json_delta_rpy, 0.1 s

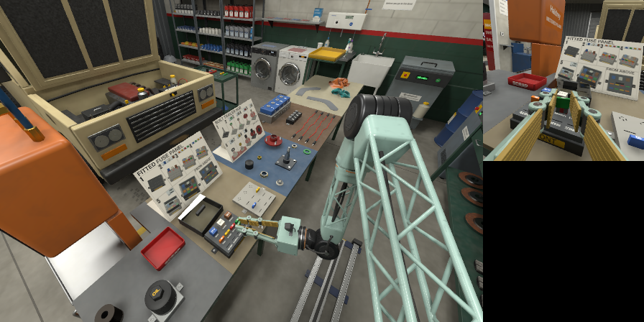R 403 517 103, -29 94 -17, 96 29 -2, 28. Camera 47 260 871, 60 44 -67, 59 -80 0

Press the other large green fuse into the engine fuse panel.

{"arm": {"position": {"x": -10.4, "y": -1.8, "z": -2.5}, "rotation": {"roll": 2.1, "pitch": 0.0, "yaw": -3.4}, "grip": 0.00}}
